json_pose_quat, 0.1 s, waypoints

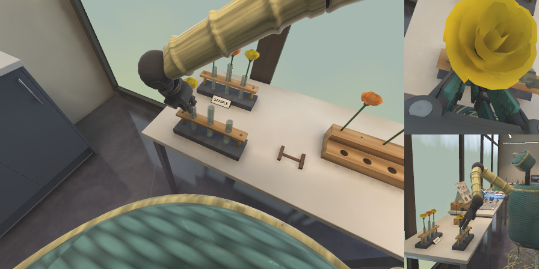R 535 268 170, 50 -5 -86, -8 -100 1, 10. Camera 119 31 601, 57 25 -79, 41 -91 0
{"arm": {"position": [0.535, 0.268, 0.170], "rotation": [0.016, 0.965, -0.036, 0.260], "gripper": 0.010}}

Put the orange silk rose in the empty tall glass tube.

{"arm": {"position": [0.535, 0.268, 0.171], "rotation": [0.010, 0.966, -0.037, 0.254], "gripper": 0.011}}
